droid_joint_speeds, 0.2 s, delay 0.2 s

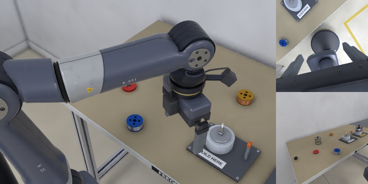R joints 8 -1 88 0 94 -8, 355 -40 324, 0 0 -100, 0 -100 0, 110. Torso joints 516. Base. Camera 82 -434 891, 29 66 -69, 90 -43 -4

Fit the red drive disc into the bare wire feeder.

[-0.02, 0.00, 0.00, 0.00, 0.00, 0.02, 0.00, 0.000, 0.022, 0.060, 0.00]
